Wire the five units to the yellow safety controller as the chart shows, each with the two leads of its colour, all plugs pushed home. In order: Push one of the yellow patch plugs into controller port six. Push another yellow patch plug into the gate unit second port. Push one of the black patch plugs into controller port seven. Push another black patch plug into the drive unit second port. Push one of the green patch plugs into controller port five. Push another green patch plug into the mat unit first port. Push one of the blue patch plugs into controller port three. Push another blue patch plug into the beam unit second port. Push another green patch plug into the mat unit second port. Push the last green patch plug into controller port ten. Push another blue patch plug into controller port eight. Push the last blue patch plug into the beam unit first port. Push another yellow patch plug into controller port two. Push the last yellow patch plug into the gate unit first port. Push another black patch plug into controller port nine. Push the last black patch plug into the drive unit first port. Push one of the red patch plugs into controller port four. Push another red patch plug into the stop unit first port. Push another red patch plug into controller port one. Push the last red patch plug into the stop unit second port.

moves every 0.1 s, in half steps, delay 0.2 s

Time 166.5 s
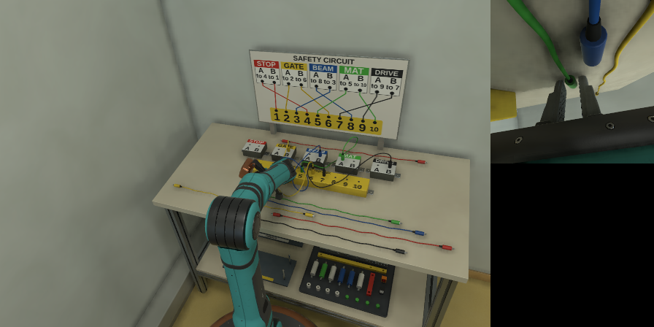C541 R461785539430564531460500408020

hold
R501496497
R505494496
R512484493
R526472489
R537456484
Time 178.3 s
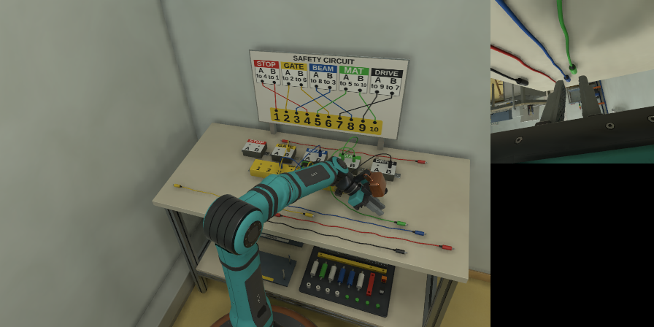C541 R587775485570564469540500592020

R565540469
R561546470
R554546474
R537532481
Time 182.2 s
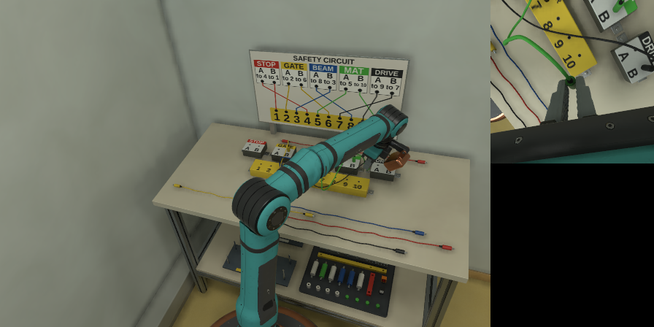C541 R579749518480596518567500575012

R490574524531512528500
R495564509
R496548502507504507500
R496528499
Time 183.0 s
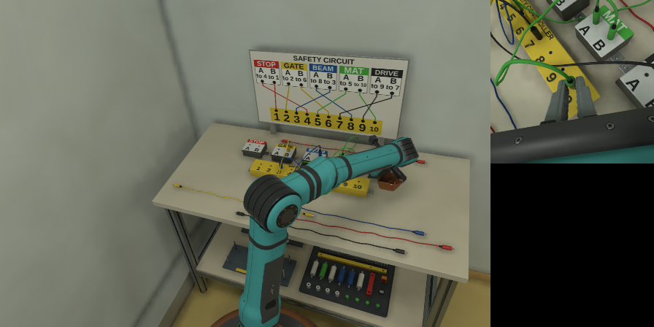C541 R575764527457577548575500567012

hold
hold
hold
hold
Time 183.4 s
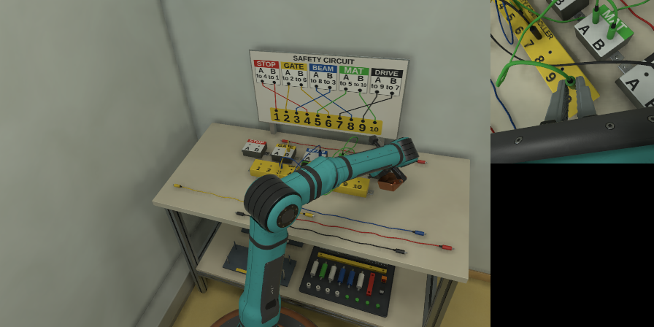C541 R575764527457577548575500567012

R496514499503500503500
R494528500504500504500
R494538500504500504500
R497534500
R499530499
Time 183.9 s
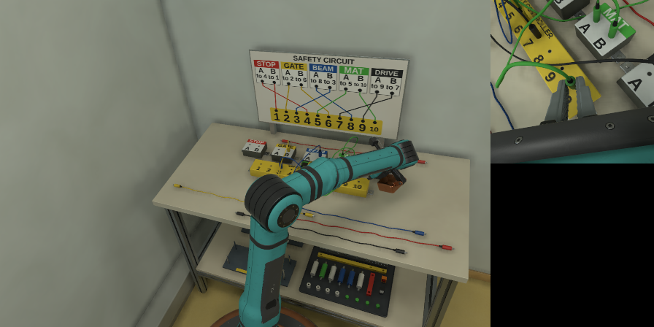C541 R575767527456575549575500567012

R499526499
R499526499
R497526500
R497526500
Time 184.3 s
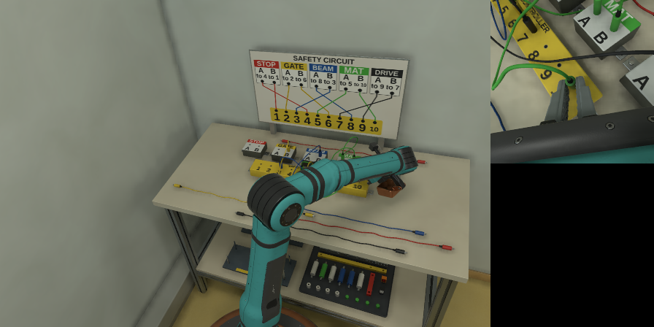C541 R575771527456575550575500567012

R497524500
R497522500
hold
hold
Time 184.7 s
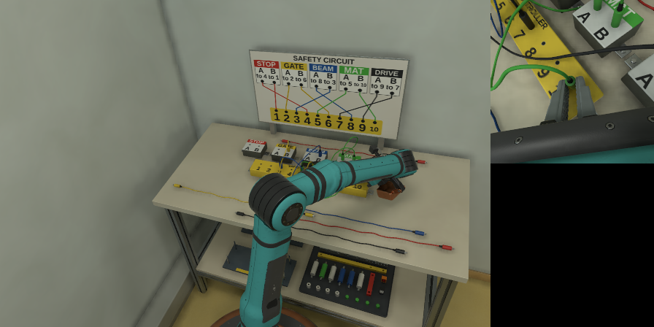C541 R575774527455574550574500567012

R497506500
R497498500499500499510
R497496500499500499508
hold
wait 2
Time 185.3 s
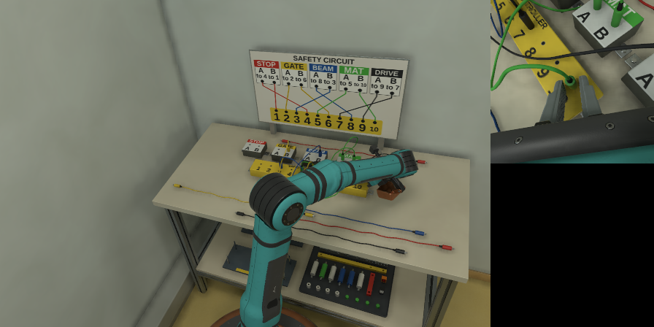C541 R575775527455574550574500567020

R500492497
R504488493
R512476484
R520462475
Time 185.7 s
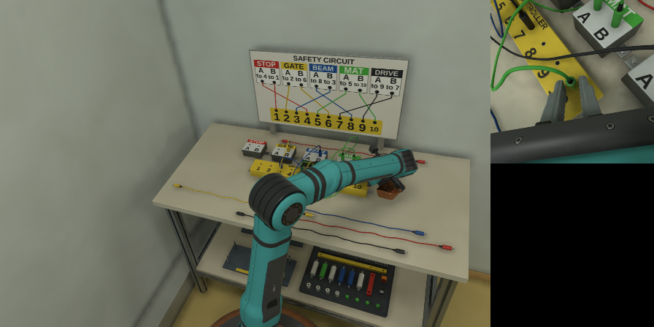C541 R575774527455574550574500567020

R527444467
R529430464
R525420469
R518412473499500499500
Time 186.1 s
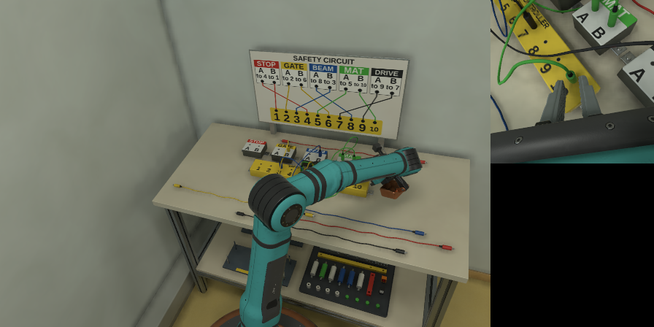C541 R578770524455574550575500567020

R511410478496498496500
R509414478491496492500
R515430462480492480500
R521450444466488466500
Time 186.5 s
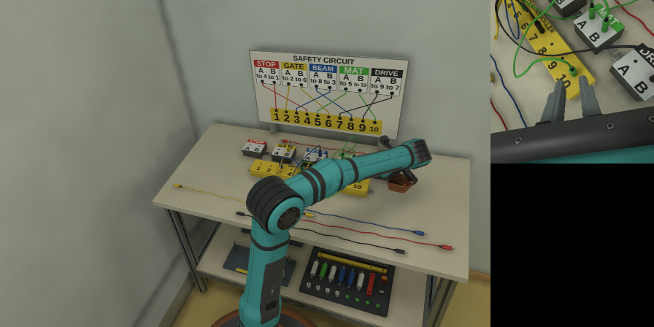C541 R582757520456575549575500567020

R532470421453482451500
R539484404443478441500
R544490394438476432500
R546494388436474426500
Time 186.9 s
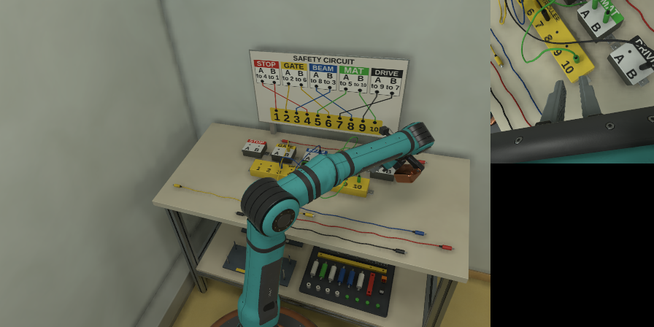C541 R585749513465586536571500571020

R548498385438474421500
R548502385441474419500
R548516385444474417500
R547534387447474415500
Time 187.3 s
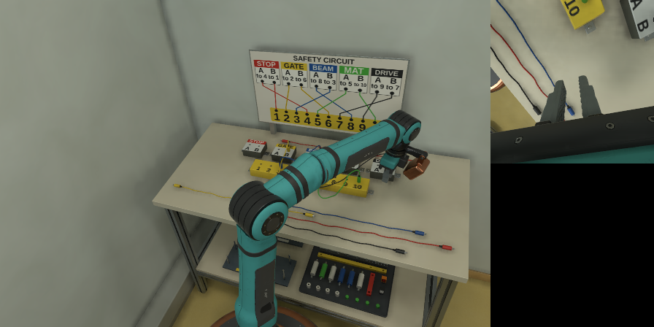C541 R592748497497600503561500579020

R543558399450474415500
R534578415455474420500
R522592443465478432500
R512598467474482448500
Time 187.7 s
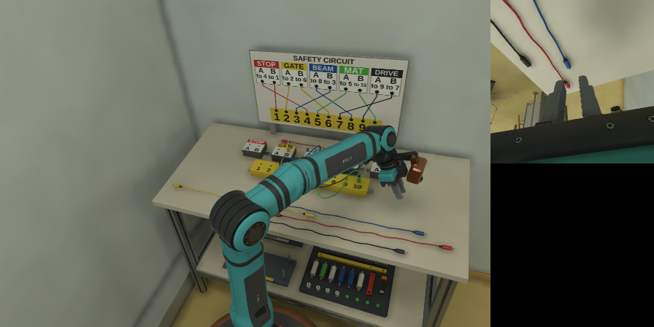C541 R599752479540589477550500587020

R504594485485488465500
R499582494
R497558497496496491500
R497536497
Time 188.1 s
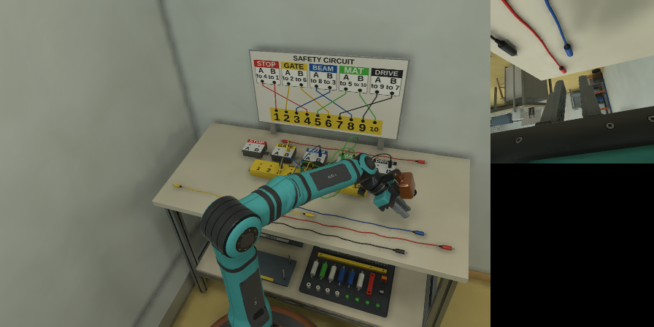C541 R603767472567567469541500591020

hold
R497506499
hold
hold
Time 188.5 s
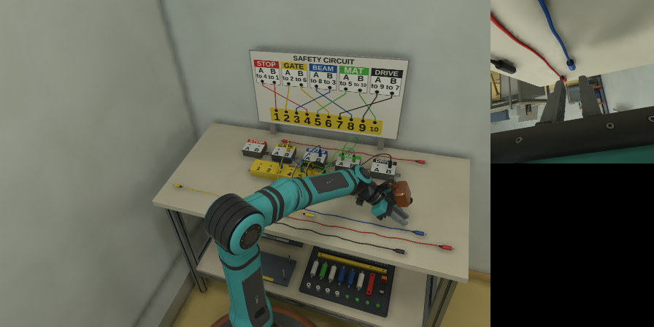C541 R603774472570564469540500592020

hold
R501500497
R505502496
R513512490
R524520485
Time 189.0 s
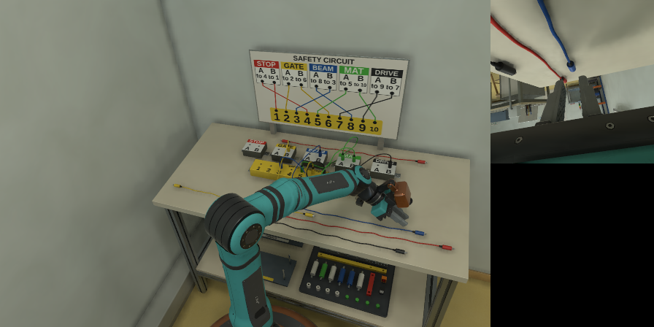C541 R603775472570564469540500592020

R537532480
R545540478
R545542478
R541538480
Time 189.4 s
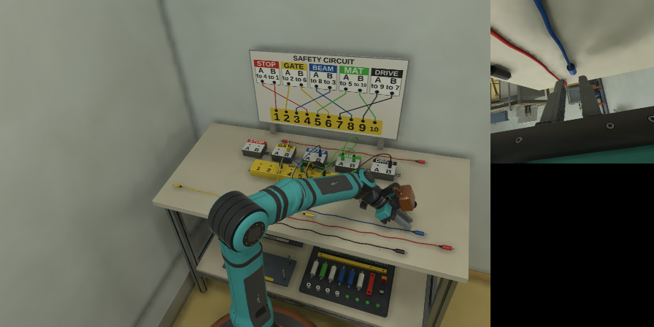C541 R607778470570564469540500592020

R529526485
R518516490
R508506494
hold
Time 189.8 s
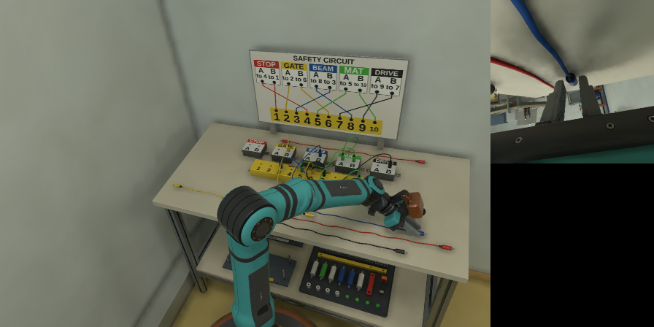C541 R613785467570564469540500592020

hold
hold
R498498501
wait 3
R497498499500500500480
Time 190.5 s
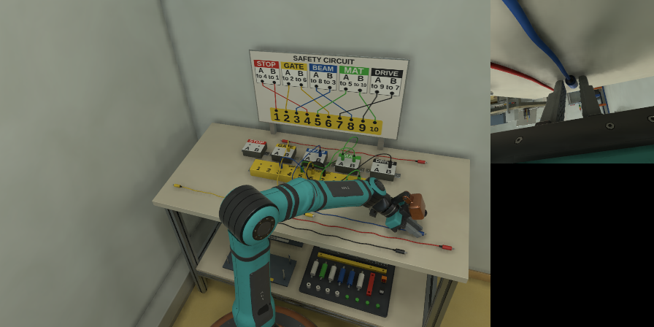C541 R614785466570564469540500592020

hold
hold
hold
R496494500
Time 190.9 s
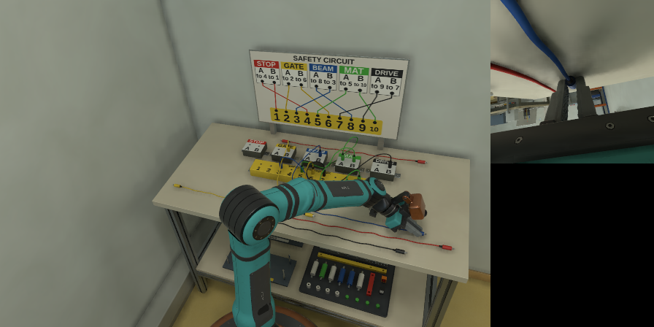C541 R614785466570564469540500592013

R494492501
R486482504
R474470509
R463456514
R453442518
R455430517
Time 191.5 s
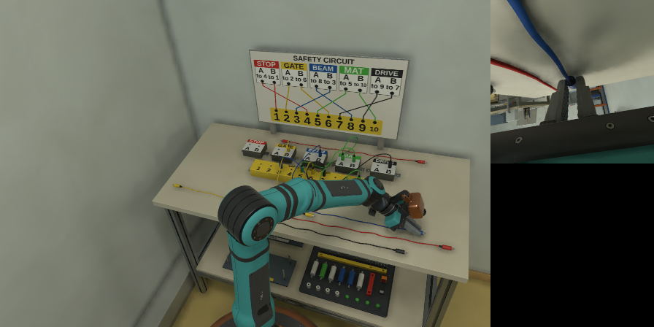C541 R613784467570564469540500592013

R464420513
R475410509
R486404504
R486398508502502506500
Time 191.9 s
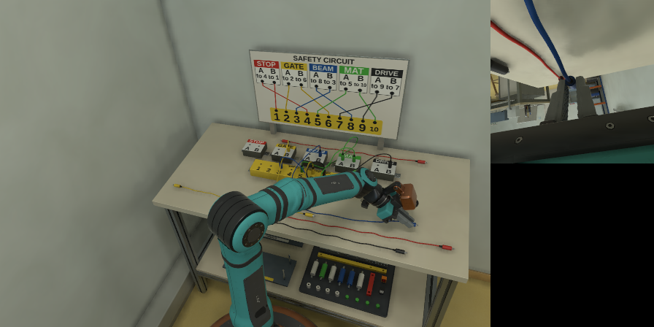C541 R606774470570564470540500592013

R481394521505506511500
R466402541512516523500
R444416571521526539500
R423438595532534554500
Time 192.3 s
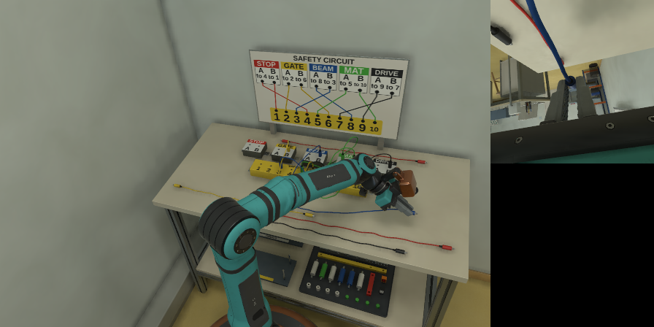C541 R605762471569565469540500592013

R407460617540540565500
R397478630549544569500
R393488636554546570500
R390494638560546568500
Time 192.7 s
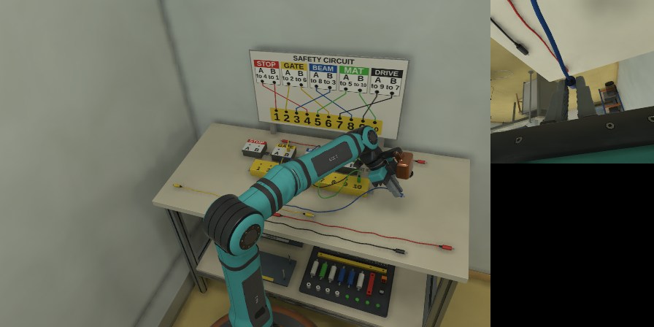C541 R595749483547583471554499584013

R390496637564546564500
R391498637568548560500
R392498637571548555500
R394504633575548551500
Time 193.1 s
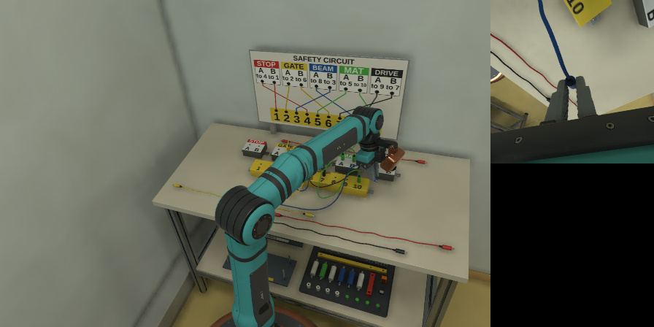C541 R581748501514598487571499570013

R401516626578546546500
R414536607574544539500
R436556581565538531500
R458570551550530521500
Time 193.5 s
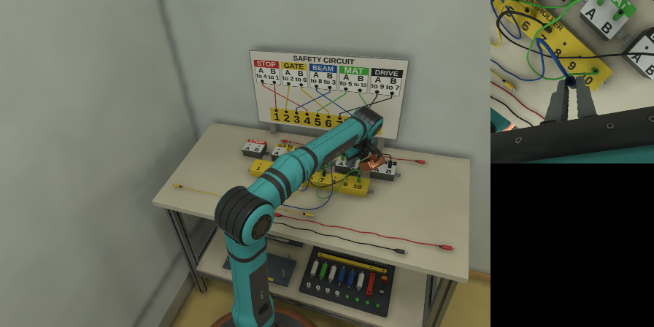C541 R562749525485595529588499548013

R477574525531522513500
R490564509517514506500
R496546501
R498526499
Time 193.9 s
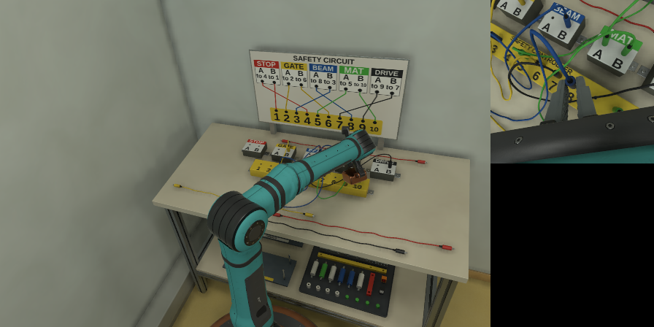C541 R554758536480579558595500532013

hold
hold
hold
hold
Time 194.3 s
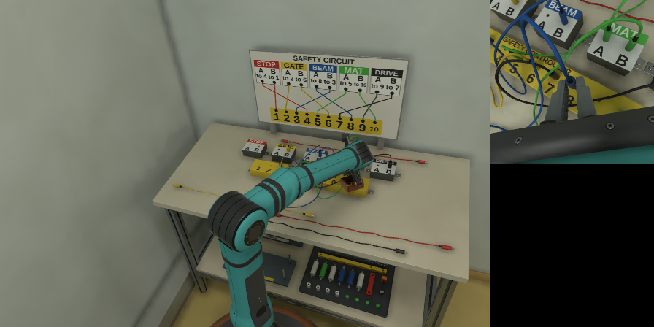C541 R554764536482577561596500529013

hold
R498516499
R498532501
R498540501
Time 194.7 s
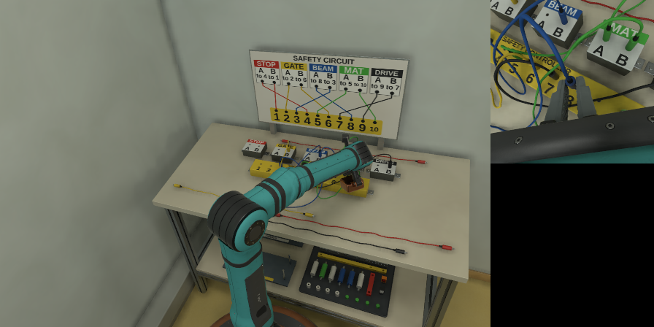C541 R554764536482577561596500529013

R498538501
R498530499
R499522498
R499516498
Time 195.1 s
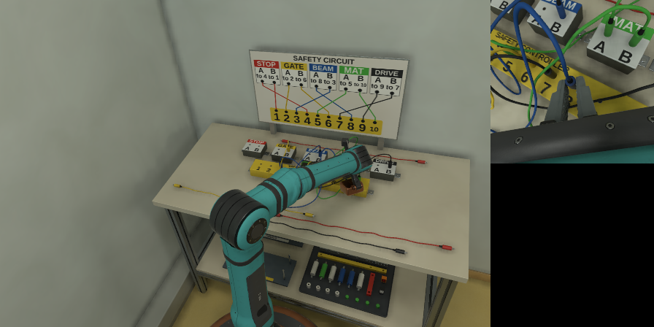C541 R554769537482577561596500529013

R498512499
hold
hold
hold
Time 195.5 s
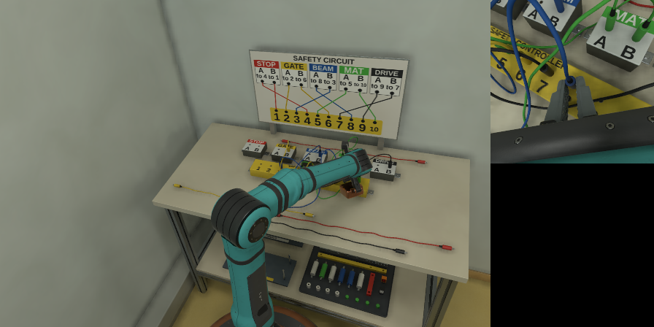C541 R554772536482577561596500529013

hold
R498510499
R498518499
R498522499
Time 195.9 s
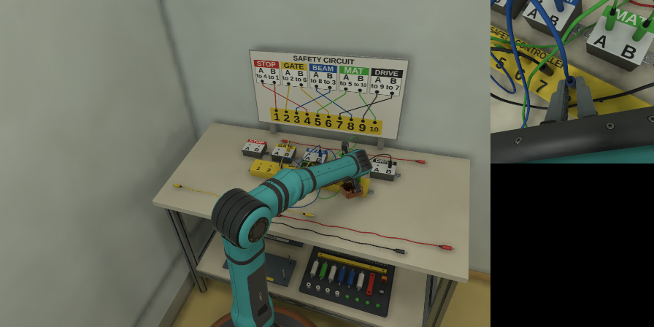C541 R554773536482577562596500529013

R498524499
hold
hold
hold
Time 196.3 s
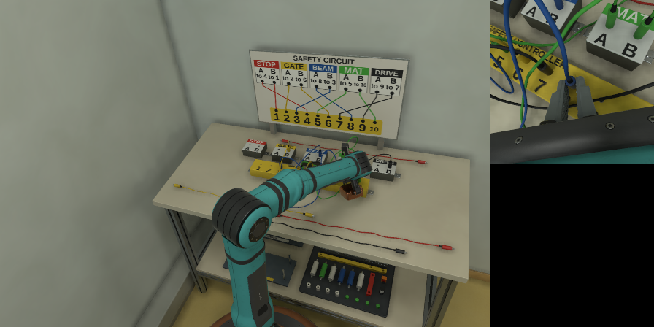C541 R554774536482576562596500528013

hold
R498506501
R498498501498500499510
R498496501498500499507
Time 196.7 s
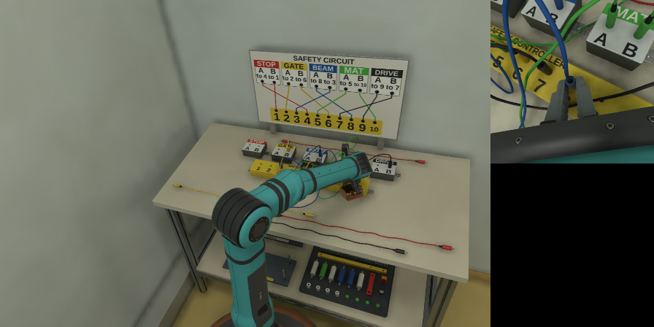C541 R554774536482576563596500529013

R498492499
R498486493
R499486489
R504474480
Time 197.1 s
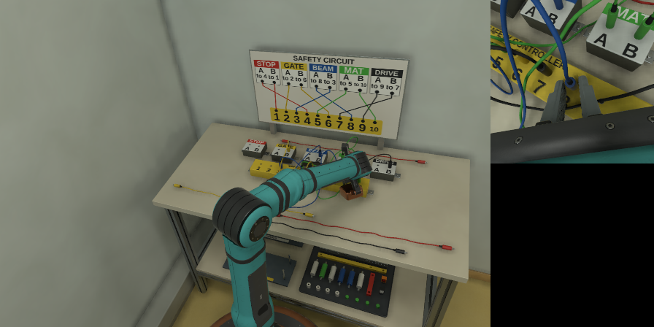C541 R554774537482576562596500529020

R507460469
R510442459
R512430453
R509418461
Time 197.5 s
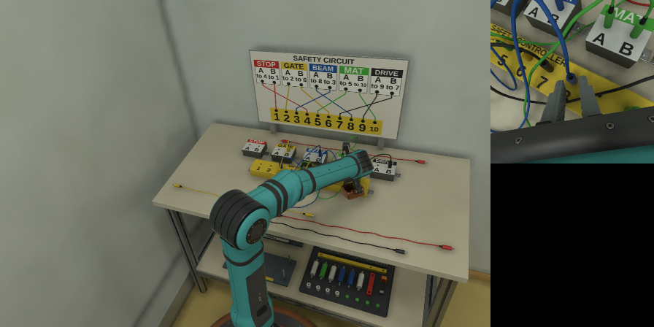C541 R555771534482576562596500529020

R507410471498498499500
R501410482498494499500
R495416490494486498500
R483432495489470495500
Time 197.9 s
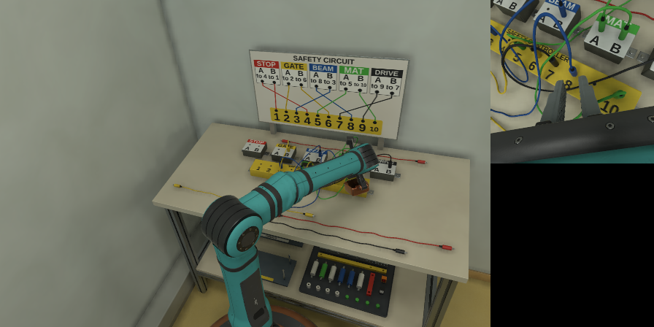C541 R556760528482576562596500529020

R470450495483452493500
R459470496479434488500
R450486494474420484500
R447494494473410478500
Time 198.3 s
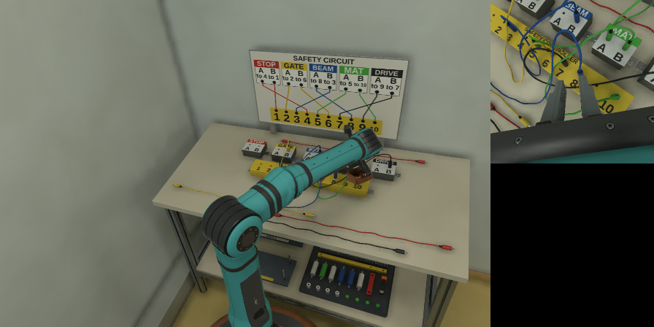C541 R554749527476580556592499540020

R444496493474406475500
R444498493477404472500
R444496493481406469500
R442498493486406468500
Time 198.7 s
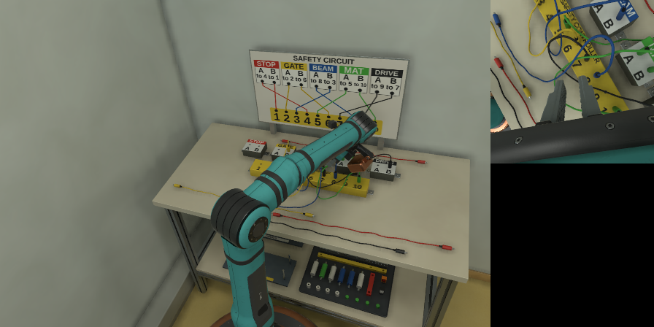C541 R547748526466589531566499575020

R443498493490406467500
R442498493494406466500
R443498494500406463500
R443496493505406463500
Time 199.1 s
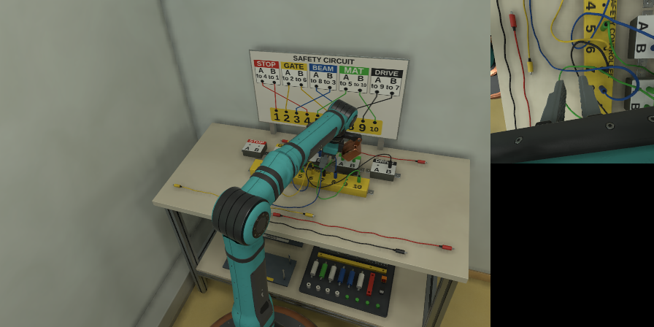C541 R539748525472596506521499598020

R442496494510406464500
R444496492512406466500
R444498493516406467500
R444498492522406470500
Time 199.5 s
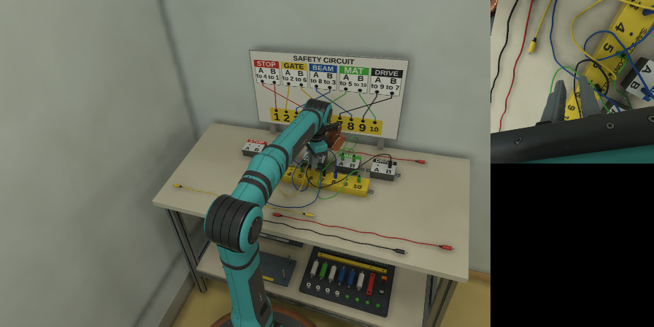C541 R529748525493600498465499594020

R443498493526406474500
R444496493529406477500
R445498495532406481500
R445498493534406485500
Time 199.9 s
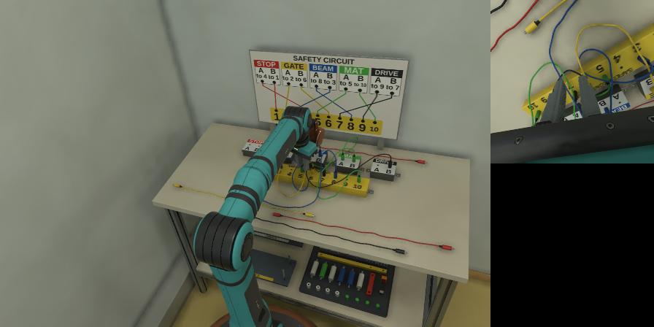C541 R521748524507600507428500569020

R445498492535408489500
R445498492538408493500
R444496492539408498500
R445496493539406503500
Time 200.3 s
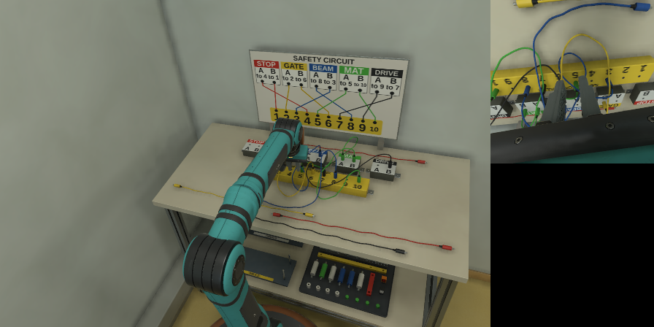C541 R512748523506595530402500519020

R444496495538406508500
R444500495537406514500
R446502495535406517500
R446516494532406523500
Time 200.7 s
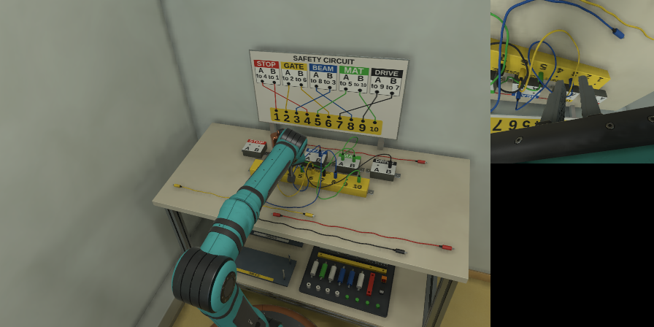C541 R503748522486588546405500470020

R447532494530406525500
R452556495526408529500
R460576496521414530500
R471592496516428528500
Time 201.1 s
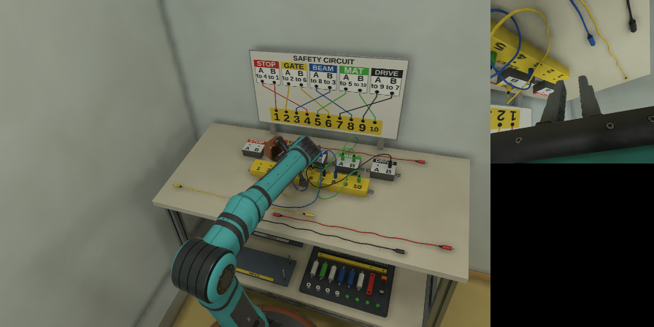C541 R495751521454577544431500428020

R482598498510444522500
R489592497506464515500
R494580496
R497556497
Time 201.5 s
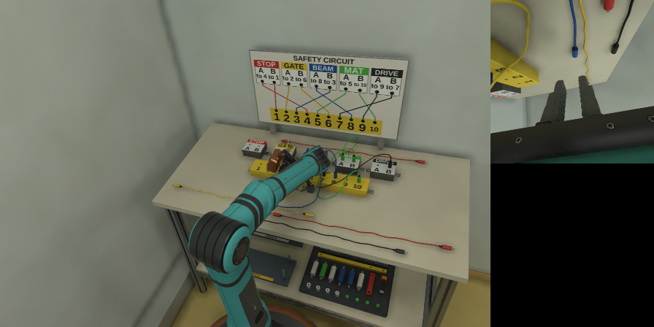C541 R490765521431566528463501407020

R499534498
hold
R500506500
hold
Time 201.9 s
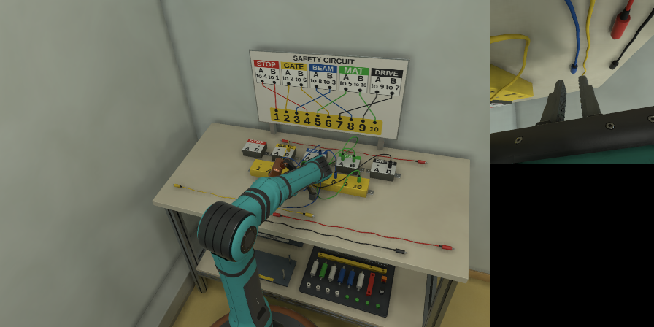C541 R490774521428564525468500405020

R499500498
hold
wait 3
R501498497
hold
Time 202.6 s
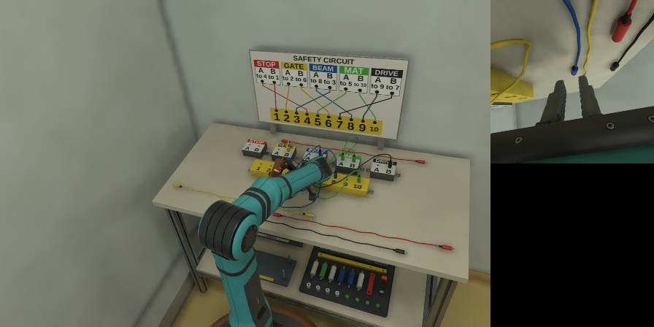C541 R490775521428565525468500405020

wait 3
R494498500500504500500
R483500499500510500500
R461504503500522500500
R441512506500532500500
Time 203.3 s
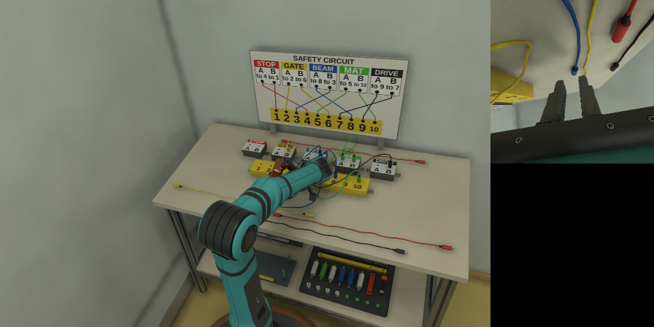C541 R490775521428565525468500405020

R426526514500532500500
R422538521500526500500
R428546526
R440546528
